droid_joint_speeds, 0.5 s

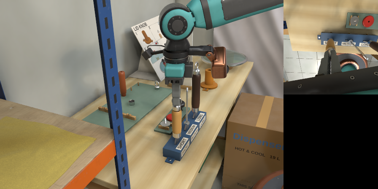R joints -44 -8 113 0 76 -168, 422 349 180, 0 0 -100, 53 -85 0, 5. Camera -19 897 545, 66 -61 -44, -70 -71 -6

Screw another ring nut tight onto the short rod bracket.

[0.00, 0.00, 0.00, 0.00, 0.00, 1.64, 1.00]
